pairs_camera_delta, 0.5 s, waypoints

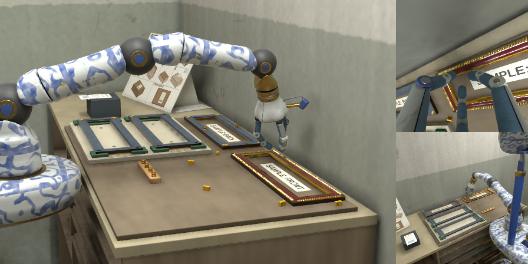R 221 33 1837, 21 84 49, -59 51 -62, 27, tips 0 -21 147, 18 10 147, -19 11 146. Base. Camera 554, 0 -97 -25

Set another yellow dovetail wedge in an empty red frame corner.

position x=-1 y=+0 z=-1 rotation rx=+0.1 ry=+0.0 rz=+0.0 grip=+1 thumb thumb_x=+0 thumb_y=+0 thumb_z=+0 index index_x=+0 index_y=+0 index_z=+0 middle middle_x=+0 middle_y=+0 middle_z=+0 | base forward=-2 left=-128 turn_left=-0.2
